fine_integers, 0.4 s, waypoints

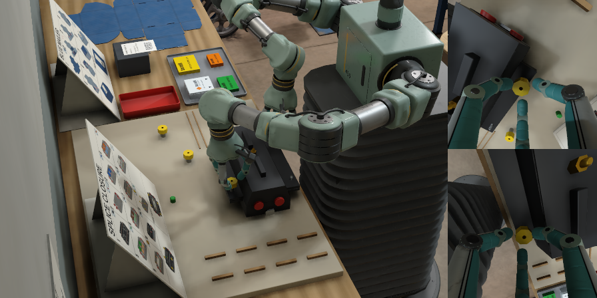R 334 2 114, 11 0 -99, 69 -72 8, 35, tips 0 -25 146, 22 13 146, -23 13 147. L 508 161 114, -11 0 -99, 49 87 -6, 36, tips 0 26 147, 22 -12 147, -22 -13 147. Base. Camera 845 1470 1291, -19 -76 -62, -97 26 -2
33361,230,11394,28628,11653,1619,3520,0,-2533,14613,2189,1279,14628,-2271,1291,14702,50822,16136,11430,-7670,-29318,451,3560,0,2613,14702,2236,-1250,14657,-2227,-1273,14686,0,0,0

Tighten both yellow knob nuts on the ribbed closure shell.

33612,284,10677,18819,23991,1018,2388,0,-1960,14612,1656,1009,14634,-1625,958,14649,50694,16130,10691,7000,-29488,-376,2575,0,2099,14605,1953,-1080,14564,-1823,-1046,14595,11,12,3
